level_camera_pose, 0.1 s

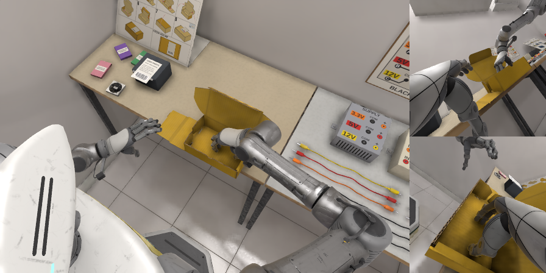R 62 932 447, 0 100 1, -85 -1 53, 56, tips 13 15 134, 26 87 135, 6 87 135, -11 43 71. L -211 901 470, 74 62 26, -56 78 -27, 104, tips 6 36 117, 25 -137 117, 7 -138 117, -11 -138 113. Base. Camera 1751, -2 88 48, 100 2 0
R516733362500600501415499553056t500500500i500500500m500500500r500500500 L447725368574562526444578473104t500500500i500500500m500500500r500500500 B500500500

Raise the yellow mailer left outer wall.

R516736362499600501415498552054t500502500i500501500m501501501 L448726365575557533447582477104
